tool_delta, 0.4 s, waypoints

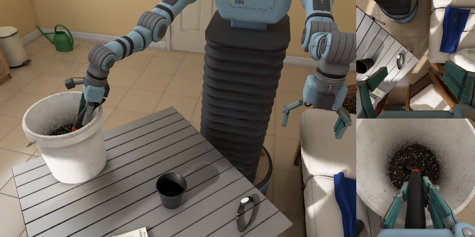R -316 596 741, -39 92 -4, -34 -10 94, 30. L 341 498 559, 0 100 0, 96 0 -27, 120. Camera 806, -1 63 77, 100 1 0

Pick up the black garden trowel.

R506504465500511502472 L501500499500500500500
